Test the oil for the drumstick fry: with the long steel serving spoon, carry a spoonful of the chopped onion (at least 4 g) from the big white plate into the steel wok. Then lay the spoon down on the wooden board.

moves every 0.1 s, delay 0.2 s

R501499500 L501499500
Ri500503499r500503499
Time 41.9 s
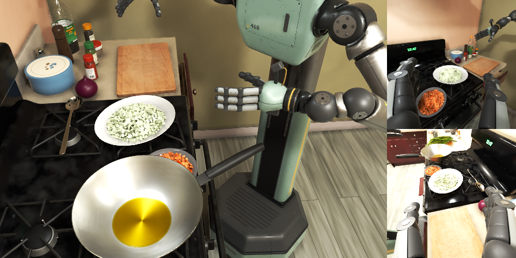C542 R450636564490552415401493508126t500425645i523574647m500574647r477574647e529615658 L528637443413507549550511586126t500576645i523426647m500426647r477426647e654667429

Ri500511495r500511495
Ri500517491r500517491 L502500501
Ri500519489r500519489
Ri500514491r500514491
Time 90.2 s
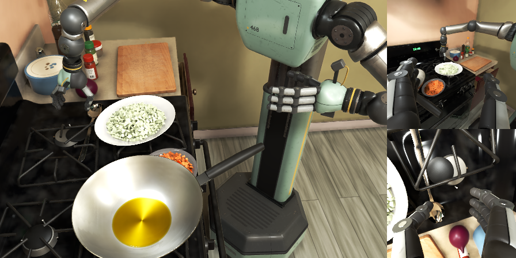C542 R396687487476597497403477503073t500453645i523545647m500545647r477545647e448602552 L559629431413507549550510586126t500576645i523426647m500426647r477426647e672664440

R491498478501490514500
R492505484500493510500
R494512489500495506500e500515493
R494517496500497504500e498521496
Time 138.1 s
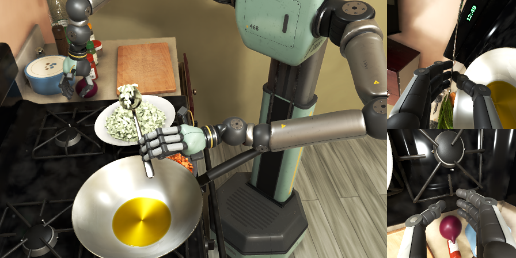C542 R395685504475597493403475495020t500480644i523518647m500518647r477518646e446605574 L473654398405498468486593534000t500508644i523494646m500494646r477493646e613633404

L506497463e503493499
L506497463e500495499
L507498464500501499500e499497499
L507497463499501499500e499498500
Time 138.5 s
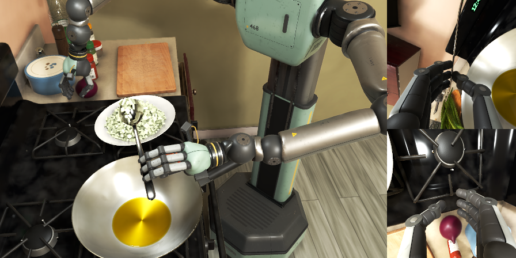C542 R395685504475597493403475495020t500480644i523518647m500518647r477518646e446605574 L475653381405498470488593534000t500508644i523494646m500494646r477493646e617630403

L507499463497500498500e495498500
L506502465493500496500
L506505468488500494500
L505507473485500494500
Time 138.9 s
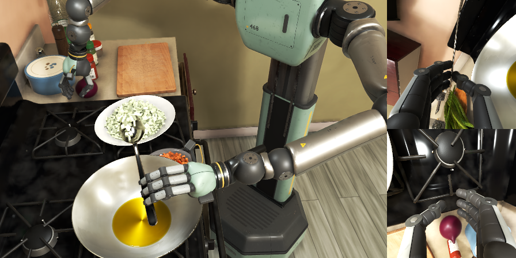C542 R395685504475597493403474495020t500480644i523518647m500518647r477518646e446605574 L477653365404500471490594532000t500508644i523494646m500494646r477493646e617628403

L504508480484500493500
L504508484483500493500
L505506486483499493500
L504503491483499492500
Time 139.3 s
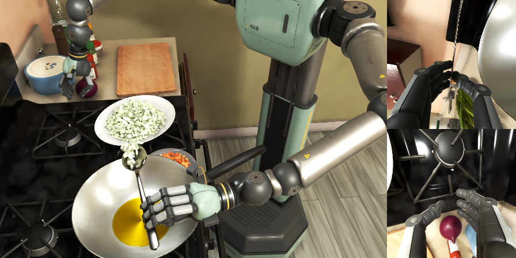C542 R395685504475597493403475495020t500480644i523518647m500518647r477518646e446605574 L479657352404503471500599511000t500508644i523494646m500494646r477493646e614628403

L503498497484499492500e494489499
L502494502484498492500
L502492506484497491500
L502492507485497491500
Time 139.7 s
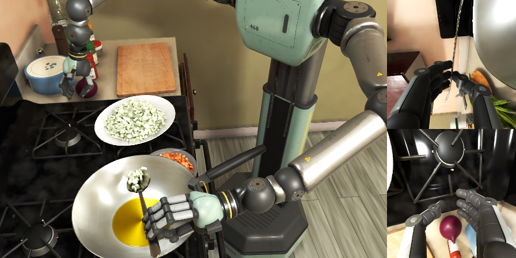C542 R395685504475597493403475495020t500480644i523518647m500518647r477518646e446605574 L480659348405506469511598486000t500508644i523494646m500494646r477493646e613625403

L502491507485498492500
L502491508484498491500
Re500501496 L501490510485496491500e496484500
L499491514486494491500e495483500
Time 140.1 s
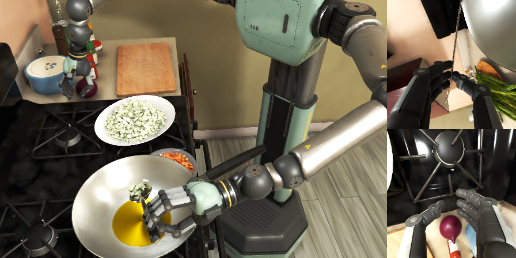C542 R395685504475597493403475495020t500480644i523518647m500518647r477518646e446605574 L480656350408510463525590464000t500508644i523494646m500494646r477493646e614619402

L497490517486493491500e491485501
L496489519486492491500
L497491520487491491500
L496489521487491492500
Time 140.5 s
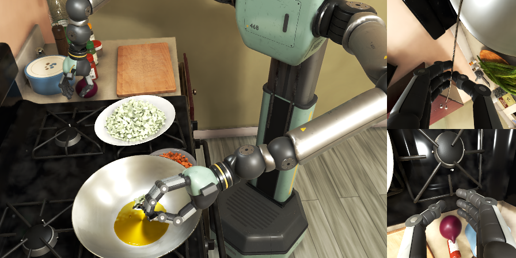C542 R395685504475597493403474495020t500480644i523518647m500518647r477518646e446604574 L480652355413514453540575447000t500508644i523494646m500494646r477493646e613612402

L497490521487491491500
L497491520487491491500
L497490519487491491500e475490505
L497491519488492492500
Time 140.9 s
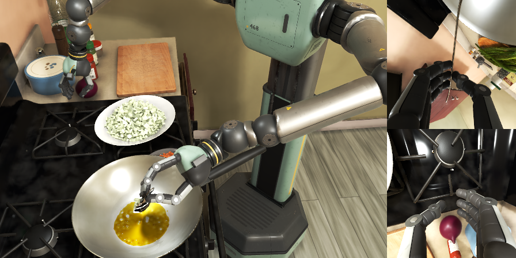C542 R395685504475597493403475495020t500480644i523518647m500518647r477518646e446605574 L478649363422514440556557440000t500508644i523494646m500494646r477493646e609607403

L497491517489493493500
L499494513492494495500
L500496509494495496500
L501497505
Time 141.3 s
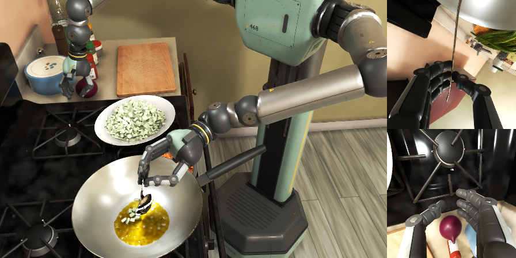C542 R395686504475597493403475495020t500480644i523518647m500518647r477518646e446605574 L476645371431511428570538439000t500508644i523494646m500494646r477493646e600603405

L501498502499499499500
L502499500t500476486m500515492
hold
hold
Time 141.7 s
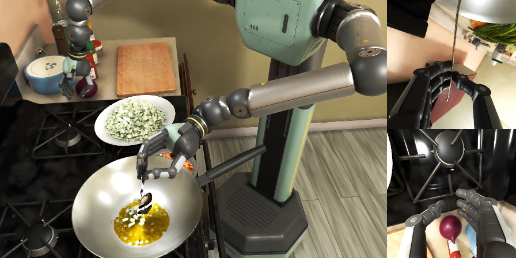C542 R395685504475597493403475495020t500480644i523518647m500518647r477518646e446605574 L476644373435510425574531440000t500508644i523494646m500494646r477493646e597603406

hold
hold
hold
hold
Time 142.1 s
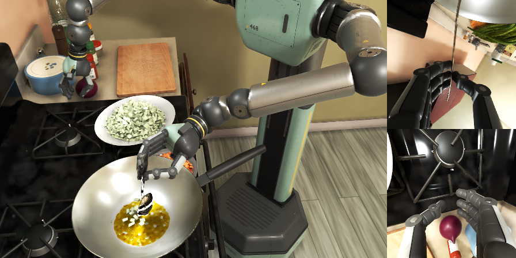C542 R395685504475597493403475495020t500480644i523518647m500518647r477518646e446605574 L476644373435510425574531440000t500508644i523494646m500494646r477493646e597603406

hold
hold
hold
hold
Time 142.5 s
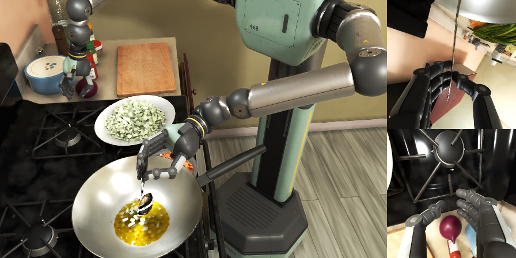C542 R395685504475597493403475495020t500480644i523518647m500518647r477518646e446605574 L476644373435510425574531440000t500508644i523494646m500494646r477493646e597603406

hold
hold
hold
hold
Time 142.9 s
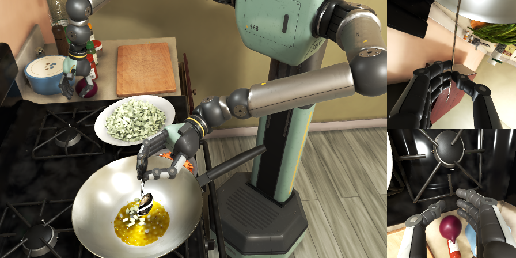C542 R395685504475597493403475495020t500480644i523518647m500518647r477518646e446605574 L476644373435510425574531440000t500508644i523494646m500494646r477493646e597603406

hold
hold
hold
hold
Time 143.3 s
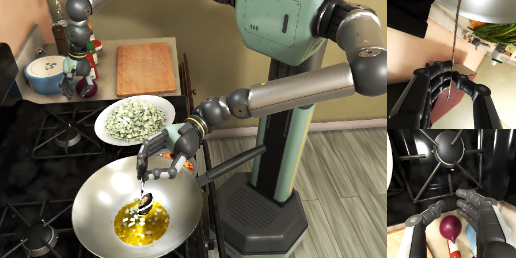C542 R395685504475597493403475495020t500480644i523518647m500518647r477518646e446605574 L476644373435510425574531440000t500508644i523494646m500494646r477493646e597603406

hold
hold
hold
hold
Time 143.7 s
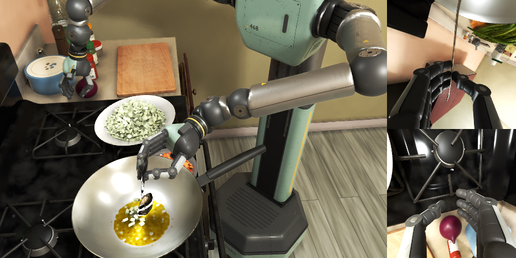C542 R395685504475597493403475495020t500480644i523518647m500518647r477518646e446605574 L476644373435510425574531440000t500508644i523494646m500494646r477493646e597603406

hold
hold
hold
hold
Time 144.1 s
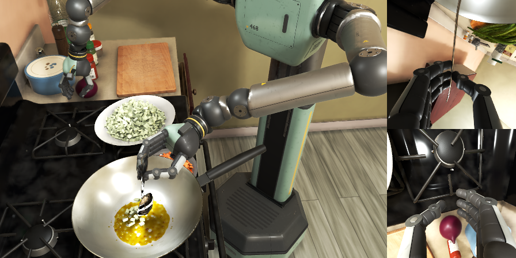C542 R395685504475597493403475495020t500480644i523518647m500518647r477518646e446605574 L476644373435510425574531440000t500508644i523494646m500494646r477493646e597603406

hold
hold
hold
hold
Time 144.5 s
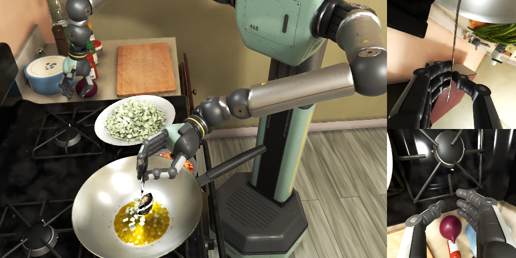C542 R395685504475597493403475495020t500480644i523518647m500518647r477518646e446605574 L476644373435510425574531440000t500508644i523494646m500494646r477493646e597603406

hold
hold
hold
hold
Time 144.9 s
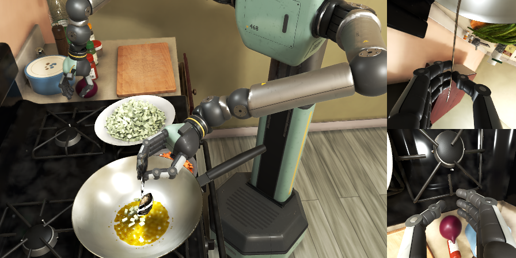C542 R395685504475597493403475495020t500480644i523518647m500518647r477518646e446605574 L476644373435510425574531440000t500508644i523494646m500494646r477493646e597603406

hold
hold
hold
hold
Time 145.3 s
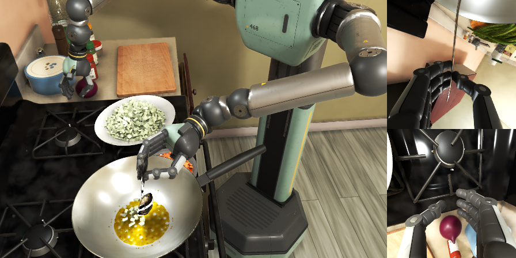C542 R395685504475597493403475495020t500480644i523518647m500518647r477518646e446605574 L476644373435510425574531440000t500508644i523494646m500494646r477493646e597603406

hold
hold
hold
hold
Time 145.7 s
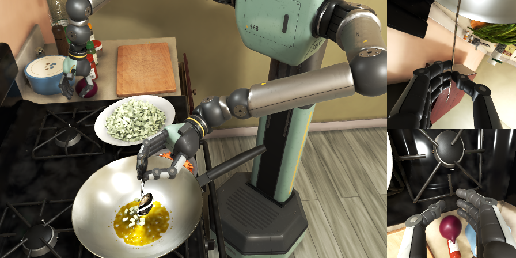C542 R395685504475597493403475495020t500480644i523518647m500518647r477518646e446605574 L476644373435510425574531440000t500508644i523494646m500494646r477493646e597603406

hold
hold
hold
hold
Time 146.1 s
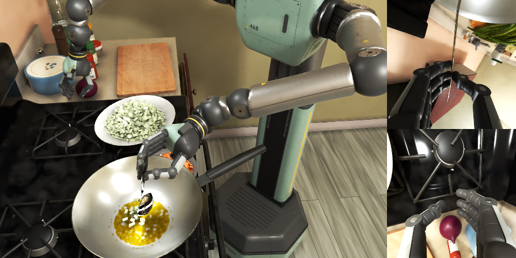C542 R395685504475597493403475495020t500480644i523518647m500518647r477518646e446605574 L476644373435510425574531440000t500508644i523494646m500494646r477493646e597603406

hold
hold
hold
hold
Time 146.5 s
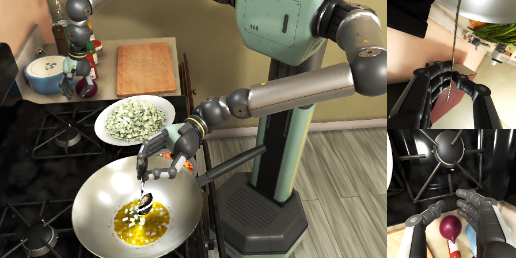C542 R395685504475597493403475495020t500480644i523518647m500518647r477518646e446605574 L476644373435510425574531440000t500508644i523494646m500494646r477493646e597603406

hold
hold
hold
hold
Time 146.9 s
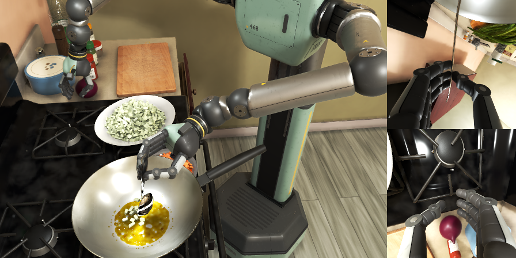C542 R395685504475597493403475495020t500480644i523518647m500518647r477518646e446605574 L476644373435510425574531440000t500508644i523494646m500494646r477493646e597603406

hold
hold
hold
hold
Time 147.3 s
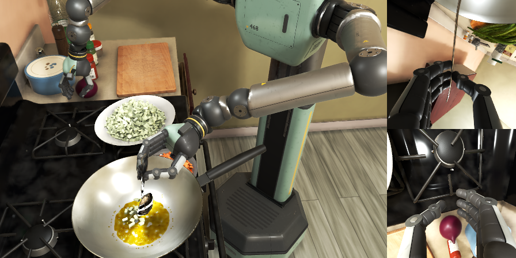C542 R395685504475597493403475495020t500480644i523518647m500518647r477518646e446605574 L476644373435510425574531440000t500508644i523494646m500494646r477493646e597603406

hold
hold
hold
hold
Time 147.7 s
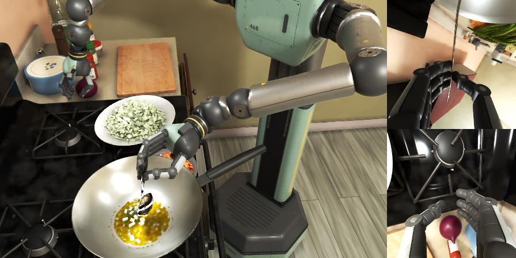C542 R395685504475597493403475495020t500480644i523518647m500518647r477518646e446605574 L476644373435510425574531440000t500508644i523494646m500494646r477493646e597603406

hold
hold
hold
hold
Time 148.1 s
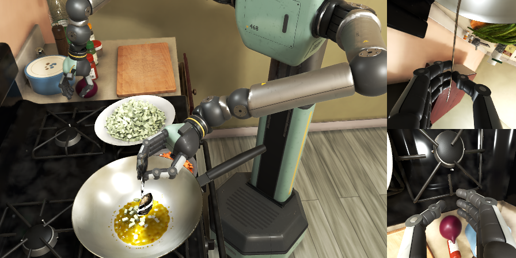C542 R395685504475597493403475495020t500480644i523518647m500518647r477518646e446605574 L476644373435510425574531440000t500508644i523494646m500494646r477493646e597603406

hold
hold
hold
hold
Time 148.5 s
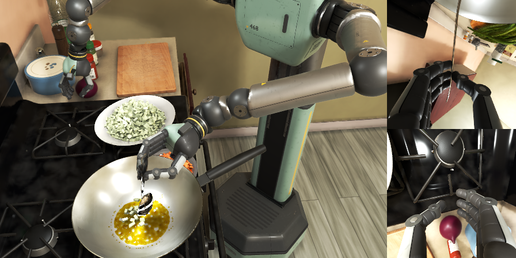C542 R395685504475597493403475495020t500480644i523518647m500518647r477518646e446605574 L476644373435510425574531440000t500508644i523494646m500494646r477493646e597603406

hold
hold
hold
hold
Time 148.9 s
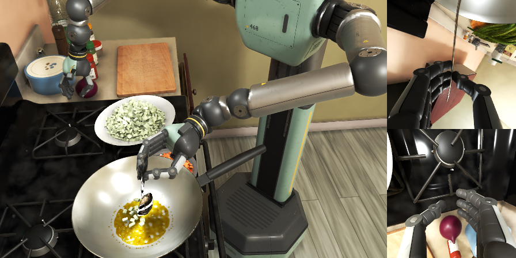C542 R395685504475597493403475495020t500480644i523518647m500518647r477518646e446605574 L476644373435510425574531440000t500508644i523494646m500494646r477493646e597603406

hold
hold
hold
hold
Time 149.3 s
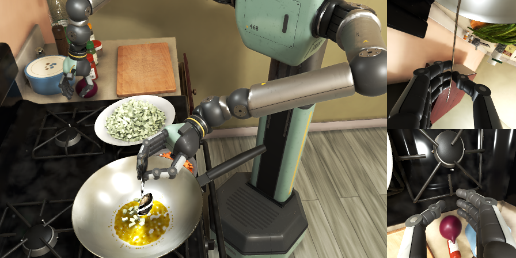C542 R395685504475597493403475495020t500480644i523518647m500518647r477518646e446605574 L476644373435510425574531440000t500508644i523494646m500494646r477493646e597603406

hold
hold
hold
hold
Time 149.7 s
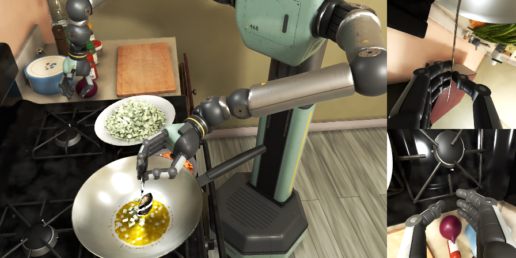C542 R395685504475597493403475495020t500480644i523518647m500518647r477518646e446605574 L476644373435510425574531440000t500508644i523494646m500494646r477493646e597603406

hold
hold
hold
hold
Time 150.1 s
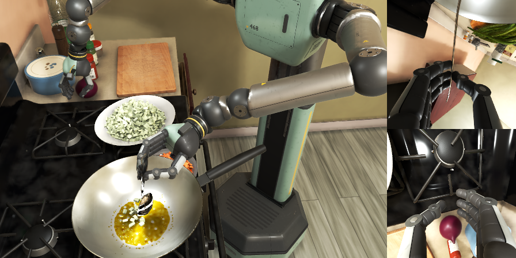C542 R395685504475597493403475495020t500480644i523518647m500518647r477518646e446605574 L476644373435510425574531440000t500508644i523494646m500494646r477493646e597603406

hold
hold
hold
hold
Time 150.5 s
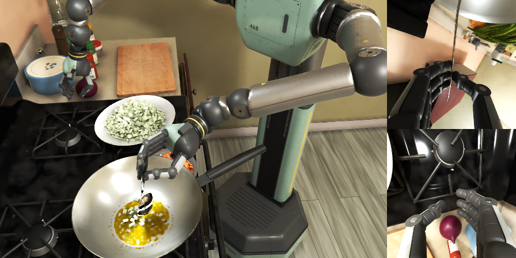C542 R395685504475597493403475495020t500480644i523518647m500518647r477518646e446605574 L476644373435510425574531440000t500508644i523494646m500494646r477493646e597603406

hold
hold
hold
hold
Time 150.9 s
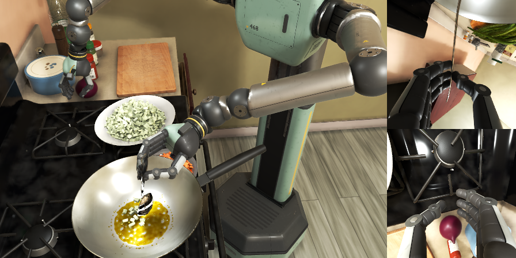C542 R395685504475597493403475495020t500480644i523518647m500518647r477518646e446605574 L476644373435510425574531440000t500508644i523494646m500494646r477493646e597603406

hold
hold
Li500515493m500516492r500516492
hold
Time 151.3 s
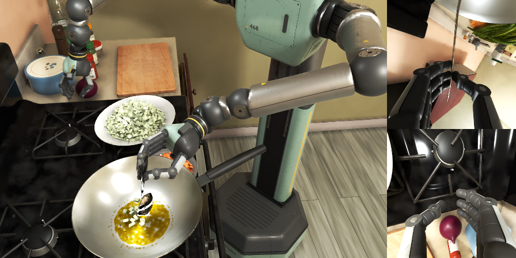C542 R395685504475597493403475495020t500480644i523518647m500518647r477518646e446605574 L476644373435510425574531440000t500508644i523494646m500494646r477493646e597603406

hold
hold
hold
hold
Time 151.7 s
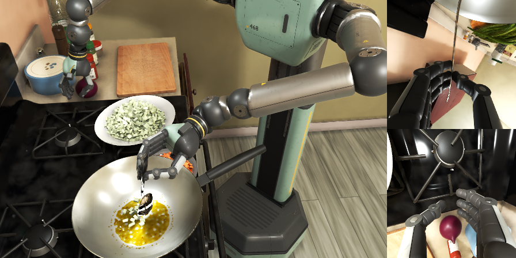C542 R395685504475597493403475495020t500480644i523518647m500518647r477518646e446605574 L476644373435510425574531440000t500508644i523494646m500494646r477493646e597603406

hold
hold
hold
hold
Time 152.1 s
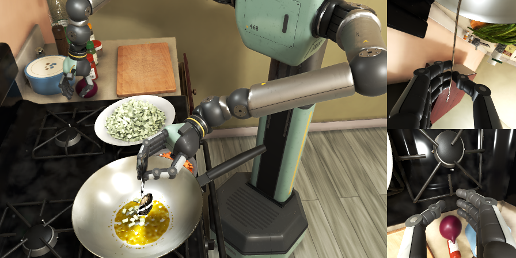C542 R395685504475597493403475495020t500480644i523518647m500518647r477518646e446605574 L476644373435510425574531440000t500508644i523494646m500494646r477493646e597603406

hold
hold
hold
hold
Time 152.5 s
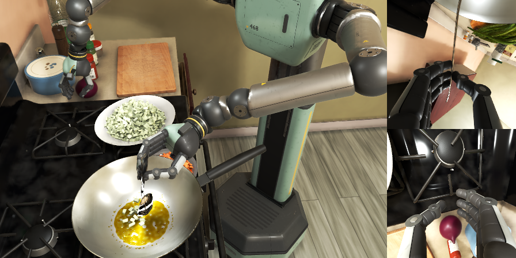C542 R395685504475597493403475495020t500480644i523518647m500518647r477518646e446605574 L476644373435510425574531440000t500508644i523494646m500494646r477493646e597603406

hold
hold
hold
hold
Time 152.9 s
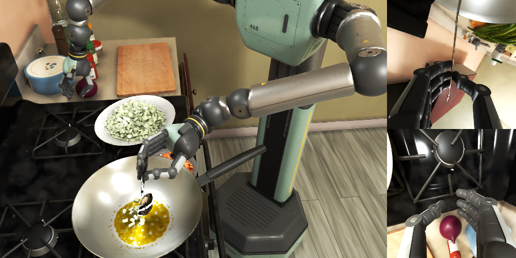C542 R395685504475597493403475495020t500480644i523518647m500518647r477518646e446605574 L476644373435510425574531440000t500508644i523494646m500494646r477493646e597603406

hold
hold
hold
hold
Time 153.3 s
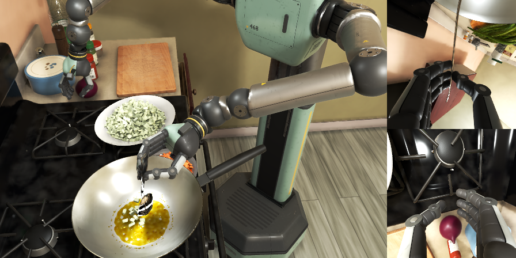C542 R395685504475597493403475495020t500480644i523518647m500518647r477518646e446605574 L476644373435510425574531440000t500508644i523494646m500494646r477493646e597603406

hold
hold
hold
hold
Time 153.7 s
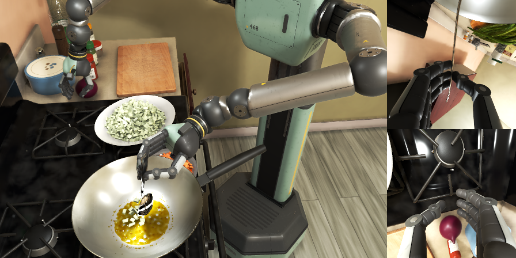C542 R395685504475597493403475495020t500480644i523518647m500518647r477518646e446605574 L476644373435510425574531440000t500508644i523494646m500494646r477493646e597603406

hold
hold
hold
hold
